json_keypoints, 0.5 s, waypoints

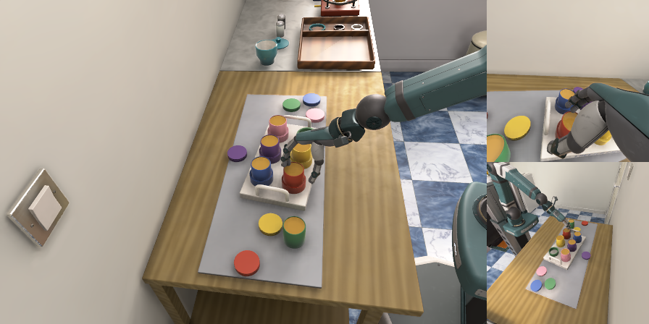R 555 89 129, 19 41 -89, 91 -41 0, 70, tips 15 5 124, 22 89 126, 4 90 126. Base. Camera 400 683 806, 32 -62 -72, -92 -37 -10
{"arm": {"points": [532.3, 39.5, 236.2, 513.9, 107.3, 129.0, 595.8, 70.0, 129.1], "thumb": [15.3, 4.5, 124.4], "index": [21.5, 89.5, 125.6], "middle": [3.7, 89.5, 125.9]}, "base": [0.0, 0.0, 0.000]}

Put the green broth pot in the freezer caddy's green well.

{"arm": {"points": [528.1, 174.8, 218.6, 484.5, 218.5, 106.0, 575.5, 213.2, 105.7], "thumb": [15.2, 4.7, 124.4], "middle": [3.7, 89.6, 125.9]}, "base": [-0.1, 0.0, 0.000]}
